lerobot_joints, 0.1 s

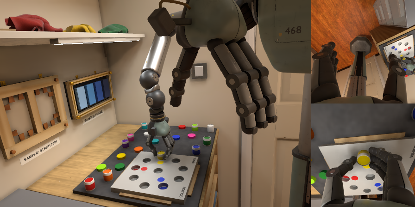R joints 38 94 -87 117 -43 -17 -16, 254 -483 919, 0 1 -100, -53 85 0, 33, tips 0 -25 145, 23 22 147, 0 26 147, -23 22 147. L joints 125 6 -110 96 -70 33 -90, 486 -24 1264, 0 0 -100, 0 -100 0, 126, tips 0 76 145, 23 -74 147, 0 -74 147, -23 -74 147. Torso joints 921. Base. Camera 724 174 1357, -56 -79 -27, -80 60 -9
{"right_j1.pos": 38.3, "right_j2.pos": 93.8, "right_j3.pos": -86.7, "right_j4.pos": 116.7, "right_j5.pos": -43.5, "right_j6.pos": -16.6, "right_j7.pos": -16.5, "right_grip.pos": 26, "right_thumb_x.pos": 0.0, "right_thumb_y.pos": -24.9, "right_thumb_z.pos": 145.4, "right_index_x.pos": 23.0, "right_index_y.pos": 22.4, "right_index_z.pos": 146.6, "right_middle_x.pos": 0.0, "right_middle_y.pos": 26.0, "right_middle_z.pos": 147.0, "right_ring_x.pos": -23.0, "right_ring_y.pos": 22.4, "right_ring_z.pos": 146.6, "left_j1.pos": 124.8, "left_j2.pos": 6.0, "left_j3.pos": -109.7, "left_j4.pos": 96.3, "left_j5.pos": -70.5, "left_j6.pos": 32.6, "left_j7.pos": -90.1, "left_grip.pos": 100, "left_thumb_x.pos": 0.0, "left_thumb_y.pos": 75.7, "left_thumb_z.pos": 144.9, "left_index_x.pos": 23.0, "left_index_y.pos": -74.0, "left_index_z.pos": 146.6, "left_middle_x.pos": 0.0, "left_middle_y.pos": -74.0, "left_middle_z.pos": 146.6, "left_ring_x.pos": -23.0, "left_ring_y.pos": -74.0, "left_ring_z.pos": 146.6, "t1.pos": 920.6, "forward.pos": 0.0, "left.pos": 0.0, "turn_left.pos": 0.0}

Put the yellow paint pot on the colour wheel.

{"right_j1.pos": 38.5, "right_j2.pos": 94.1, "right_j3.pos": -86.4, "right_j4.pos": 117.0, "right_j5.pos": -44.0, "right_j6.pos": -16.5, "right_j7.pos": -16.2, "right_grip.pos": 30, "right_thumb_x.pos": 0.0, "right_thumb_y.pos": -27.9, "right_thumb_z.pos": 145.4, "right_index_x.pos": 23.0, "right_index_y.pos": 26.4, "right_index_z.pos": 146.6, "right_middle_x.pos": 0.0, "right_middle_y.pos": 29.0, "right_middle_z.pos": 147.0, "right_ring_x.pos": -23.0, "right_ring_y.pos": 26.4, "right_ring_z.pos": 146.6, "left_j1.pos": 124.8, "left_j2.pos": 6.1, "left_j3.pos": -109.7, "left_j4.pos": 96.4, "left_j5.pos": -70.5, "left_j6.pos": 32.6, "left_j7.pos": -90.1, "left_grip.pos": 100, "left_thumb_x.pos": 0.0, "left_thumb_y.pos": 75.7, "left_thumb_z.pos": 144.9, "left_index_x.pos": 23.0, "left_index_y.pos": -74.0, "left_index_z.pos": 146.6, "left_middle_x.pos": 0.0, "left_middle_y.pos": -74.0, "left_middle_z.pos": 146.6, "left_ring_x.pos": -23.0, "left_ring_y.pos": -74.0, "left_ring_z.pos": 146.6, "t1.pos": 920.7, "forward.pos": 0.0, "left.pos": 0.0, "turn_left.pos": 0.0}
